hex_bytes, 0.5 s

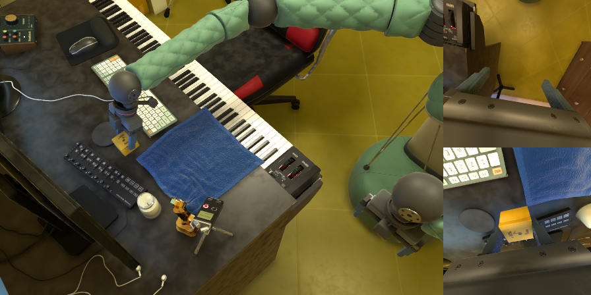R -364 910 564, -25 94 -22, 67 1 -74, 55. L 308 797 224, 0 100 0, 65 0 -76, 110. Camera 993, -6 87 50, 100 7 0

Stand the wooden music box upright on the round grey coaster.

73C2D58B18327FC8DD96A8008047FE8008007FF000
